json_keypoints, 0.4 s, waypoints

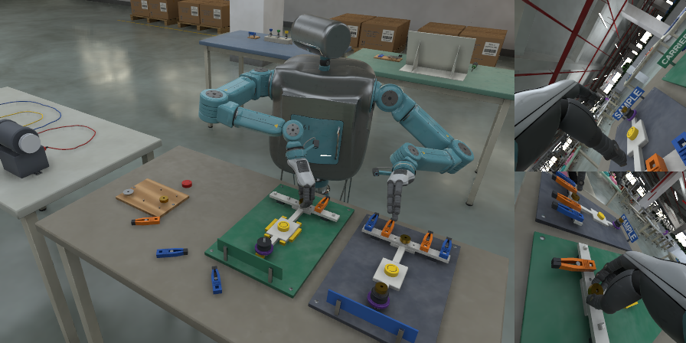R 472 28 48, 0 -1 -100, 85 53 0, 17, tips 18 31 124, 24 63 126, 5 63 125. L 571 290 131, 70 8 -71, -71 19 -68, 96, tips 15 12 123, 21 -106 124, 4 -106 125. Base. Camera 1479 175 748, -82 -25 -51, -30 95 2
{"right": {"points": [472.0, 29.0, 168.0, 456.6, 17.9, 48.0, 488.0, 37.6, 47.9], "thumb": [17.6, 30.7, 124.3], "index": [24.2, 62.9, 125.6], "middle": [5.4, 62.5, 124.9]}, "left": {"points": [486.5, 280.4, 216.2, 529.8, 300.9, 91.8, 611.8, 279.3, 170.9], "thumb": [15.2, 12.0, 123.1], "index": [21.2, -105.7, 124.2], "middle": [4.1, -106.2, 125.3]}, "base": [0.0, 0.0, 0.000]}

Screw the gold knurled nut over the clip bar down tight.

{"right": {"points": [471.9, 29.0, 169.0, 462.8, 24.3, 49.0, 482.2, 32.4, 49.0], "thumb": [18.9, 51.2, 117.2], "index": [21.4, 48.9, 120.6], "middle": [5.4, 52.7, 121.0]}, "left": {"points": [486.2, 280.7, 215.5, 529.5, 301.1, 91.1, 611.6, 279.5, 170.1], "index": [21.2, -105.6, 124.3], "middle": [4.1, -106.1, 125.3]}, "base": [0.1, 0.2, 0.000]}
